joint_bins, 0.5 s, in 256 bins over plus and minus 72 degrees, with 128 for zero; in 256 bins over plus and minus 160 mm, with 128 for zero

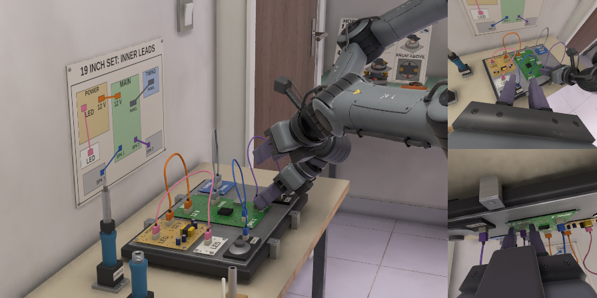R joints 60 22 -106 97 -34 -73 -38, 491 -56 69, 71 -7 -70, 10 100 0, 29. L joints 18 71 -46 135 -20 -28 -111, 434 161 252, 63 -52 -58, -64 -77 0, 29. Torso joints 468. Base. Camera 169 1344 645, 27 -91 -30, -96 -28 0

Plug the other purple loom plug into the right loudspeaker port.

123 131 136 135 121 122 128 154 127 131 128 129 130 130 128 154 128 128 128 128
